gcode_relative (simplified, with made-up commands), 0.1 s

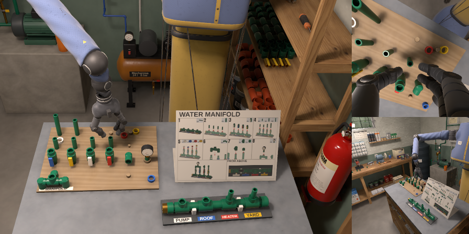R 619 -358 936, -2 5 -100, -49 87 5, 37, tips 0 -31 176, 15 29 178, -15 29 178. Base. Camera 1747 -44 2092, -73 -3 -68, -8 100 5

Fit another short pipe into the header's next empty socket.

G91 G1 X-0.9 Y-1.4 Z-1.3 A0.0 B0.0 C0.0 S36.8
